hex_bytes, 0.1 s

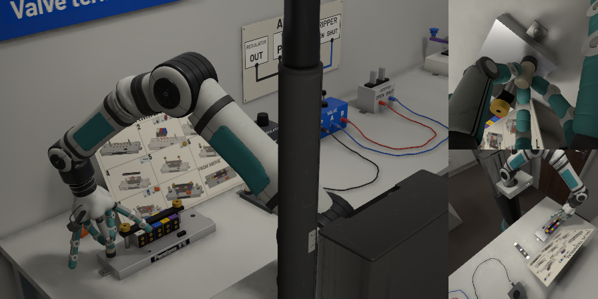R -309 865 1249, 24 97 3, -38 7 92, 17, tips 0 -16 146, 98 -32 141, 11 13 146, -9 13 146, -95 -31 142. Base. Camera 935, -2 45 89, 100 3 0

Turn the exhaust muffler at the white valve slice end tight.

802805807819800871FC38007C08208137F67F68268208137EC82780D7DE7F77EF800800800
